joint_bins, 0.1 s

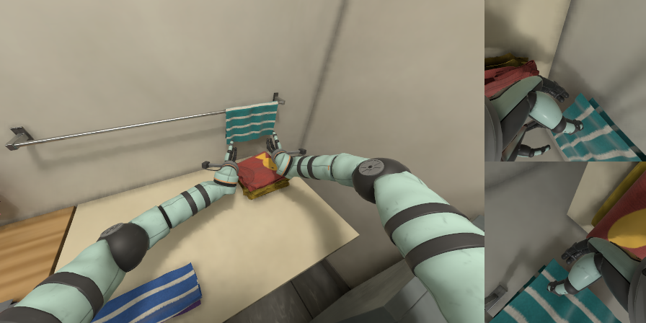R joints 98 38 -120 54 -11 -39 -18, 830 -214 905, 87 10 49, 49 5 -87, 48, tips 13 9 105, 18 70 106, 3 70 105. L joints 76 13 -56 55 -14 -45 -82, 769 -33 905, 85 -20 49, -48 12 87, 49, tips 13 -9 105, 18 -70 106, 4 -70 105. Torso joints 161. Base. Head -6 26. Camera 212 -10 1284, 77 -9 -64, -10 -100 2

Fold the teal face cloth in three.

127 124 128 120 125 133 129 152 128 128 128 128 128 128 128 128 128 130 127 128 123 126 132 129 154 128 128 128 128 128 128 128 128 128 128 128 128 128 128 128
